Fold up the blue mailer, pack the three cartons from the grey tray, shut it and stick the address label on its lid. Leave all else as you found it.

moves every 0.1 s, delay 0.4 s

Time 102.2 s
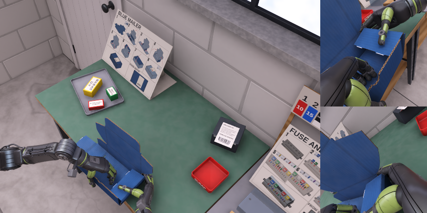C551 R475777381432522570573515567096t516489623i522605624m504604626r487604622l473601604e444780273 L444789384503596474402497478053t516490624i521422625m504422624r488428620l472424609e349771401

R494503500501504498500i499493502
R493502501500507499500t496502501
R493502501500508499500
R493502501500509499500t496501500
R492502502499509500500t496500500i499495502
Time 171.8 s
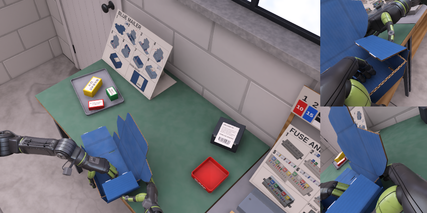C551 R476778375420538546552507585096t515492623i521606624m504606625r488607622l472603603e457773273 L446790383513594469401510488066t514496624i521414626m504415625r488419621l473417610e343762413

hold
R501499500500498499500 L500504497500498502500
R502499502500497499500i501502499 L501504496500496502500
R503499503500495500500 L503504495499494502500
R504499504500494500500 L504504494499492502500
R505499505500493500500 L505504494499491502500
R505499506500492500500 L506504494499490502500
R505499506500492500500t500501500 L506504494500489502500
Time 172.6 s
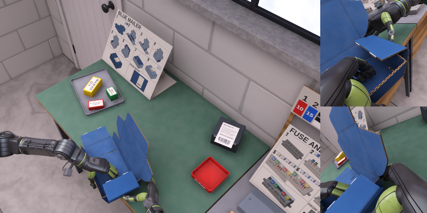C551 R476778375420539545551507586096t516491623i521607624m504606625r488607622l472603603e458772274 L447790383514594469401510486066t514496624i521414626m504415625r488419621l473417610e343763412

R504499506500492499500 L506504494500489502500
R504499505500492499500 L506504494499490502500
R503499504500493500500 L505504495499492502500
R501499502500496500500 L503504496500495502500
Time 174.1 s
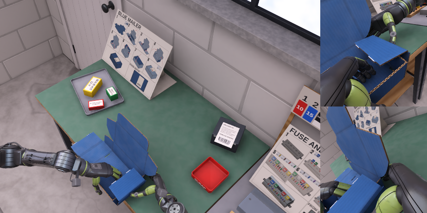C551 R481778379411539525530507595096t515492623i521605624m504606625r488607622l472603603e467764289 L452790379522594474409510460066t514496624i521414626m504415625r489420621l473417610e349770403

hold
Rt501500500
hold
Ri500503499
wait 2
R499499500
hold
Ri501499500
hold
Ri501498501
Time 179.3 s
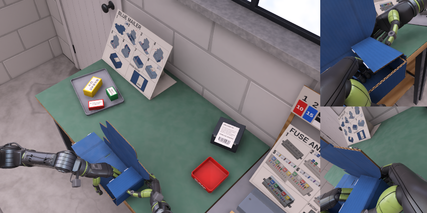C551 R478776376413531539545518587076t514507625i521597626m504598625r488597621l472594607e463769279 L453790379523594474409511460066t514496624i521414626m504415625r489421620l473417610e349770403

R495503500503500495500
R495505500503500496500i500495501l500499500
R494507499503500496500
R494507499503500496500
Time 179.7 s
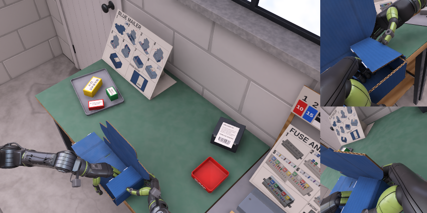C551 R478775377416534543552524582072t514508625i521594625m504596625r488597621l472591608e463769277 L453790379523594474409511460066t514496624i521414626m504415625r489421620l473417610e349770403

R494507500
R494506500500500498500
hold
R494506501
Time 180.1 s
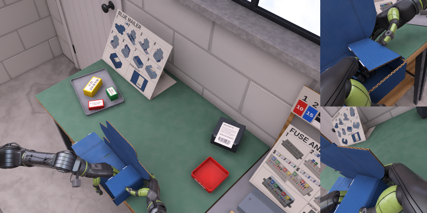C551 R478775377418537544553518583071t519509625i521594625m504596625r488596621l472590609e461770275 L453790379523594474409511460066t514496624i521414626m504415625r489421620l473417610e349770403

hold
L498508499r498498502
L497508498t501501500i500496500m500496500r498493502l500495500
L496508498t501506500i500491500m500490500r498488501l500490498
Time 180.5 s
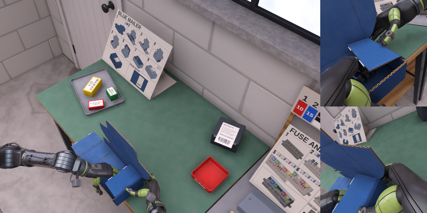C551 R478776377419538545553515583071t522509624i522595625m504596625r488596621l472590609e461770275 L453790379523594474409511460066t514496624i521414626m504415625r489421620l473417610e349770403

L496508498t501507500i500490500m500489500r498485502l500488497
L496508498t500508500i500491499m500490500r498483501
L496508498t500507500i501492499m500494500r497481501l500494498
L497508498t500507500i501492499m500494500r497474500l500494497
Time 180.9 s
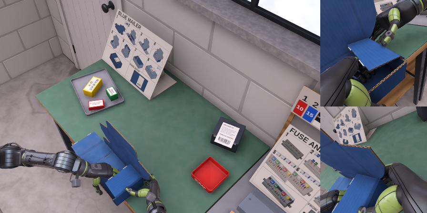C551 R478776377419538545553515583071t522509624i522595625m504596625r488596621l472590609e461770275 L453790379523594474409511460066t514496624i521414626m504415625r489421620l473417610e348770403

L497508499t501505499i501493499r496476498
L497507499t501505499i500494499m500495500r496483498l500495497
L496505498r498494499
Lt500502499i499500500m499496501r501504502
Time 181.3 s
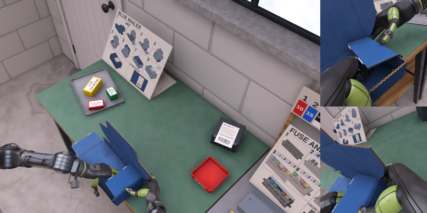C551 R478776377419538545553515583071t522509624i522595625m504596625r488596621l472590609e461770275 L451790378523594475409511459089t515506624i521402625m504402625r489411621l472404607e348771403

L498505499i500503501r502508502l499496498
Lt499497501m499502501r502513502l499501501
Lt499494502i500502501m499503501
Lt499491503i500505502m499507501r500513501l500505503
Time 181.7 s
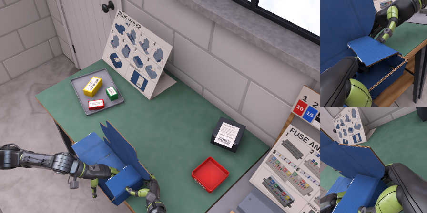C551 R478776377419538545553515583071t522509624i522594625m504596625r488596621l472590609e461770275 L450791378522594474409510459096t516512623i521393624m505398625r486388619l473402605e347771403

Lt500493502m499506500
Lt501496501i500503501
Lt501499500
Rr500498500 L497504498i500499500
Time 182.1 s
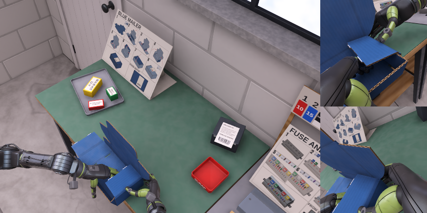C551 R478776377419538545554515583071t522509624i522594625m504595625r488596621l472590609e461770275 L450791378523594475409511459096t515512623i521396625m505398625r488395621l472401605e346771402

L497500498
L494496500
L491492503
Rt493506500i499495500m500496500r500498500l500499500 L490491505t500497501i500501500m500501500
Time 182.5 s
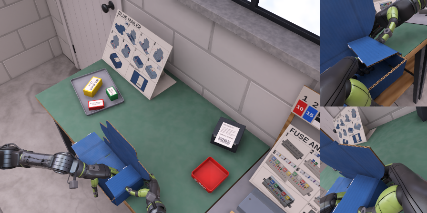C551 R478776377419538545553515583071t522509624i522594625m504595625r488596621l472590609e461770275 L450791378523594474409511459091t515506625i521400626m504401625r488399621l473407608e346771403

Ri499495500 L492493506500500502500t500494501i500502500m500502500
L495497506501500503500t500494501i500502500
Rm500497500r500498500l500499500 L496498506501500503500
Rt495507499 L496498506502500504500t500501499i500493498m500503500r500501500l499500500
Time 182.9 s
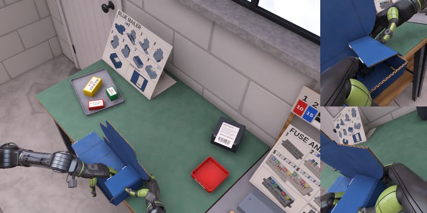C551 R477777377419538545553515583069t520509625i522592626m504594625r488594621l472590609e460771275 L448789378521594474409509459090t515506624i521400626m504404625r488405622l473407608e346770404

L496497506502500503500t500500499i500501498
L496498506501500503500
Rt495505500r500499500 L496498507501500503500t500503499l500498499
Rt495503500i500497500m500498500 L496497507502500503500t499498500i500492499m500501500r500501500l500498499
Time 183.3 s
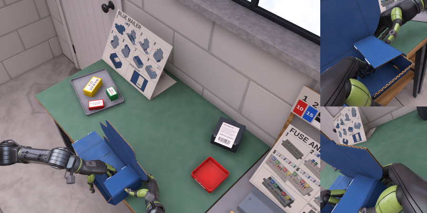C551 R477777377419538545554515583068t520509625i521591625m504592625r488593621l472588609e460771274 L446788381518595474409506459079t515500626i521407628m504405625r488406622l473407608e345768406

Rt495501500i500498500m500499500 L496497506501500502500t500493501i500494501m500502500
hold
Rt495501500r500499500 L499499501500500501500t500492500i500503500m500503500r500503500l499499500
Rt495500500i500499500 Lt499495500
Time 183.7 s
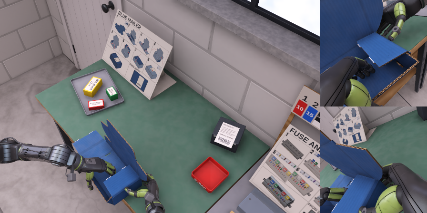C551 R477777377419538545554515583067t520510624i521591625m504592625r488591621l472588609e460771274 L444787384513596476409502459079t516501624i521408626m504408625r488407622l472409608e346767408

Lm500502500
R499499500500500500500 Lt500496500i500502500m500504500r500503500l500502500
L499499500t500496500r500503500
Lt500496500i500503500m500503500r500503500
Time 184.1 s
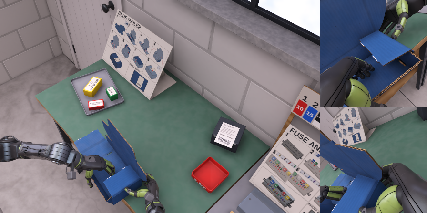C551 R477777377420538545554515583067t520509624i521591625m504591625r488591621l472588609e460771274 L443786385511597477409501459075t516496625i521402627m504410625r488408622l473410609e346766409

Lt500496500i500503500m500503500r500503500l500502500
Lt500496500i500503500m500503500r500503500
Lt500508499i500500499m500493500r500494500l500496499
R498502500 L500505501t500511499
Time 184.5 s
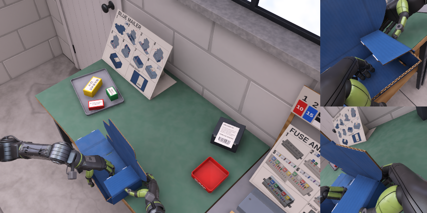C551 R477776377419538545554516583068t519508624i521591625m504591625r488590621l472588609e460771274 L444786385511597477409500459069t515493625i521405626m504413625r488411622l472411609e346766409

R497505500501499499500 L501511503501500501500t500512499
L501514502t500507500
L500512500
Rt499500500 L498512499
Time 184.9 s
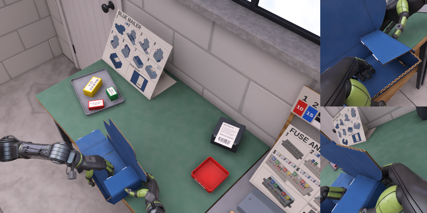C551 R477776377419538545554515583068t519508624i521591625m504591625r488590621l472588609e460771274 L443786385511597477409500459063t515491625i521409626m504416625r488414622l472412609e346766409

R499500501 L498512499t500497500r499498500
Lt500496501
Lt500495501m499499501r499497501
Lt500495501m499498501
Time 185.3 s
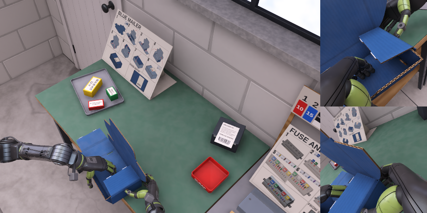C551 R477778377419539545553514583068t516508624i521592625m504592625r488590621l472588609e460771275 L444789386511597479409501459080t515504624i521408625m504409625r488409621l472408608e346767408

L497510501497505503500t500495500r498497501
L496510503498510503500t500495500m499498501
L496510504498513504500r498496501
L496510505498513504500t499498500
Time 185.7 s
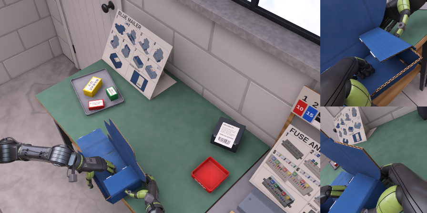C551 R477778377420539545553514583068t515508624i521592625m504592625r488590621l472588609e460771275 L444790386512597480409503459080t515503624i521408625m504409624r488409621l472408608e345767408

L496510505497513504500m500498501
L496511505497513504500r499494501
L496511505498513504500m500499501r499493500
L496511505498514504500t498500500
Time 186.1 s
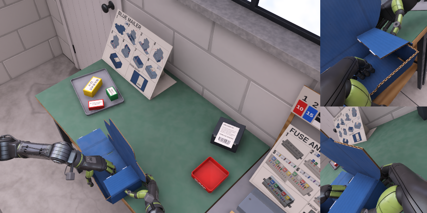C551 R477778377420539545554514583068t515508624i521592625m504592625r488590621l472588609e460771275 L443790387510597480405504469075t516498624i521408625m504408625r488410621l472408608e344765410

L497511505498514504500r498492500
L497510505498513504500r498493500
L496510503498509505500t498500500m500500502r499495500
L497510501
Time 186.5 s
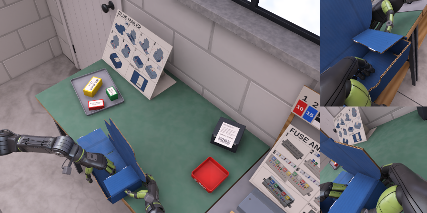C551 R477778377420539545554514583069t515508624i521592625m504592625r488590621l472588609e460771275 L442790389507597479401504485075t516497624i521408625m504407625r488411622l472408608e342761414

Lt499501500m500501502
Lr500499500
Lm499501502r500502500
R499499501499502503500t500499500l500501500 L497510499498502504500r501505500
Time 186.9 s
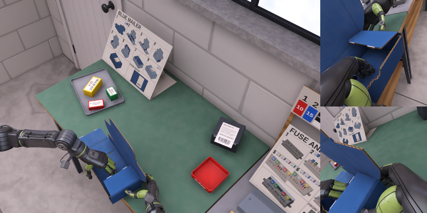C551 R477778377420539545554514583069t515508624i521592625m504592625r488590621l472588609e460771275 L442790391503597478400504504076t515498624i521408625m504407625r487405622l472408608e342758417

R499499501498505507500t500496500i500499500m500500501r500501500l500503500 L496510500498503504500m499501502
R499498502496506507500t501495500i499500500r500502500l500505499 L496510501499504505500
R498497502495506506500t501494500i500502500m500502500r500503500l500504499 L496510501499504505500
R497497501495507503500t501494500r500503500l500504499 L496510500499503505500t499499501m499501502r500501500
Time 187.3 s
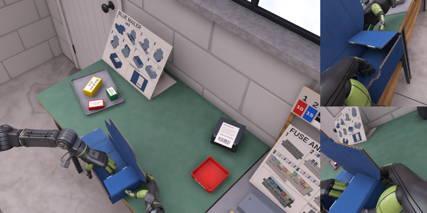C551 R477778377419538545554515583069t515508624i521592625m504592625r488590621l472588609e460771275 L442790391503597478400504504076t515499624i521408625m504407625r487403621l472408608e342758417

R496498501496508501500t501495500i500502500
R495499502497508498500r499501501
R495500502498507497500
R494500502499506495500
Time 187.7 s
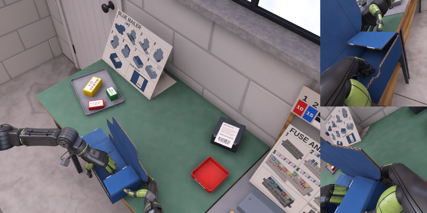C551 R477777378420534550559525577076t514502624i521593625m504594625r488593621l472592608e459772274 L442790392502597477400504509076t515499624i521408625m504407625r488407621l472408608e343757417

R493502503500505494500i500499500r500499500
R493503503500504496500t502502501 Lt500499499
Rt501505501
Rt499507501 Lm499502502
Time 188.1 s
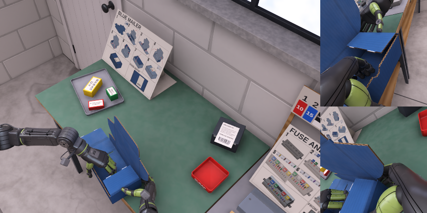C551 R476777378426537557567526570081t514498624i521594625m504594625r487595622l472593608e458773271 L442790392502597477400504509076t515499625i521408625m504407625r488407621l472408608e343757417

Rt498506501i500498500r500501500l500499500
Rt498510502i500496501m500498501r501500500l500496501 L496511499
R496503503500501498500t498512502i500494501
R496503502501501496500m500497500
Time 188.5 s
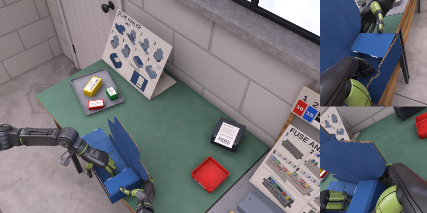C551 R476777378431541560571523567085t517494624i521593625m504594625r487595622l472593608e456773269 L442790392502597477400504509075t515498624i521408625m504408625r488407621l472408608e343757417

R497504500501504495500
R498504497500510495500 Lm500501502
R498503495498515495500i500496500
R498503495496518495500
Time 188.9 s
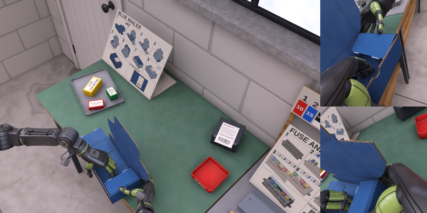C551 R476777378431541560571523567084t517494624i521592625m504594626r488595622l473587610e456773269 L442790392502597477401504509075t515498624i521408625m504408625r488407621l472408608e343757417

R497503495493519495500
R498503495491519496500 Lm499500502
R498504496491518498500i500497500l499503499
R499505498491515499500t495503500i500505500m500502500r499499500l500506498
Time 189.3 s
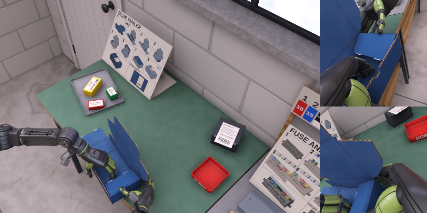C551 R476777376440545567579519558082t520495624i521591626m504593625r488595622l473586610e453775266 L442790392502597477401504509075t515498624i521408625m504408625r488407621l472408608e343757417

R499505500492510500500t495504500 Lt500500501
hold
Rt494506500l499506498 Lm500502501
Rt494507500l499506498
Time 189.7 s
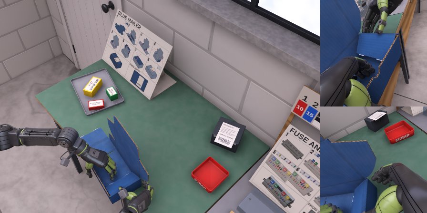C551 R477777373462555574592522532077t519497625i521588625m504592625r488595622l473586610e446779266 L441790392502597477400504509076t515498624i521408625m504407625r488407621l472408608e343757417

Rt494508500
Rt496506501m500499500r500497500l499500500
R498505503t498510501i500497500m500497500l500498501
Ri500496500r500495500l500496502 Lm500503502
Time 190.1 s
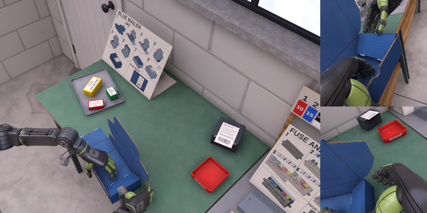C551 R477777372465559573594524525082t518496624i521593626m504593625r487594622l473592608e445780269 L441790392502597477401504509077t515499625i521408625m504407625r488407621l472408608e343757417

R497505503t498511501 Lt500499499
Rt498511501i500497500m500498500
R498505503t498511501m500498500 Lm500504502
Rt498511501i500498500
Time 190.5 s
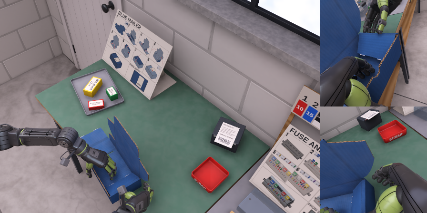C551 R477777372465559573594524525080t517497624i521592626m504592625r487592622l472593608e445780269 L441790392502597477400504509077t515499625i521408625m504407625r488407621l472408608e343757417

Ri500498500m500498500
hold
R497506503498502500500t498515500i500497500m500498500r500498500l500498500
R494506501496503503500t498521500i500494500m500496500
R491506501495504505500t498518500i500495500m500497500r500496500l500496500
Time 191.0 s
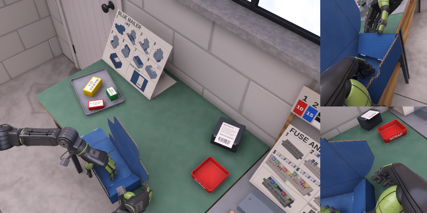C551 R477776372465559573594524526074t518499624i521588626m504589625r487589622l472591609e445780269 L441790392502597477400504509076t515498624i521408625m504407625r488407621l472408608e343757417

R493505500495503506500t497519499i500493500m500494500 Lt500500501
R495506500495502506500t496514499i500495500m500494500r500495500l500496500
R498506500495501506500t496516498i500492499m500493499 Lm499505502
R499506501495500506500t496513498m500494499r500495500l500496500
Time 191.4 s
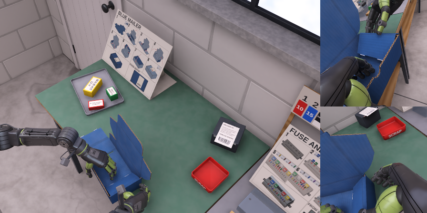C551 R475777372464559572593529523062t519507625i521583626m504586625r487587622l472588609e444780270 L441790392502597477400504509076t515498624i521408625m504407625r488407621l472408608e343757417

R499506502496499506500t494499500i500502500m500499500 Lt499499500
R500506502497497506500t494499501i500503501m500500501r500497500l500497500
R500506503499493505500t493498501r500498500
R500505503500492504500t492500500 Lm500506501
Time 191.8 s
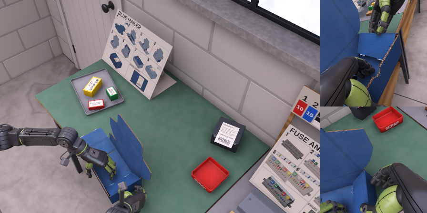C551 R472777371460560570590538520048t520516624i521577625m504580625r487583622l472584609e444780273 L441790392502597477400504509077t516499625i521408625m504407625r488407621l472408608e343757417

Rt491502500
R497503503497499500500t490502499i501502500r500501500 Lt499498500
R495502504492503498500t489503499m500501500
R494500505489505496500t488502499i501503500l500501500
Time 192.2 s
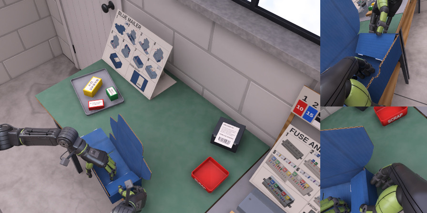C551 R472778371450557565585547524049t521514625i521577625m504578625r487579622l472581609e447779275 L441790392502597477401505509077t515499625i521408625m504407626r488407621l472408608e343757417

R495501506487504495500t489502499i501503500
R496502506486502494500t495502500i501500500m500499500r500499500l500500501
R496504505486500493500t498502500i501500500r500497500l500497500
R497505504487500492500t501508500i500496500m500498500r500494500l500494500 Lm499505502
